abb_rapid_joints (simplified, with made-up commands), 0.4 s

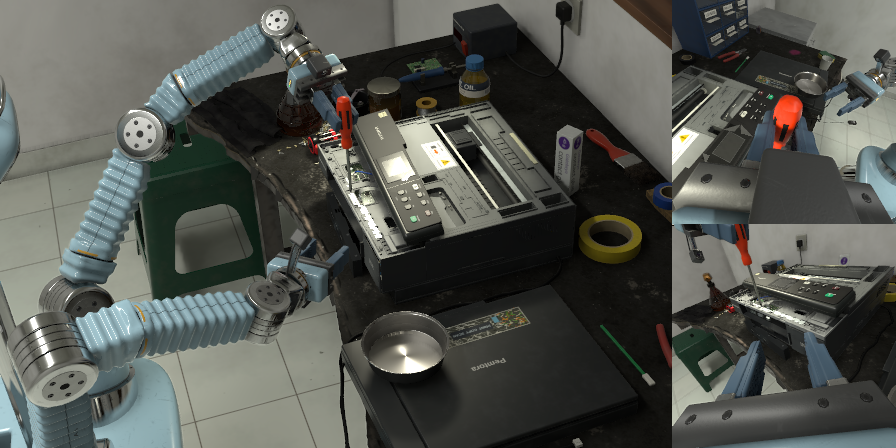R joints -87 5 -71 117 85 30 69, 511 4 164, 57 79 -24, 81 -59 0, 48. L joints 26 28 38 44 24 87 -65, 591 220 277, 31 -87 -39, -94 -33 0, 24. Torso joints 254. Camera 339 -1365 1298, 11 78 -62, 98 -19 -7
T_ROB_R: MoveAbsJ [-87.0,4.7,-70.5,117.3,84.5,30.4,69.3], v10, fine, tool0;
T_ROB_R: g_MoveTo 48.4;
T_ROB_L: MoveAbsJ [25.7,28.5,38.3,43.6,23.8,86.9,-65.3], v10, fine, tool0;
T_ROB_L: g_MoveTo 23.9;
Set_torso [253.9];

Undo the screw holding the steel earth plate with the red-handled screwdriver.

T_ROB_L: MoveAbsJ [26.3,28.1,38.4,45.3,24.2,85.9,-66.1], v20, fine, tool0;
T_ROB_L: g_MoveTo 0.3;
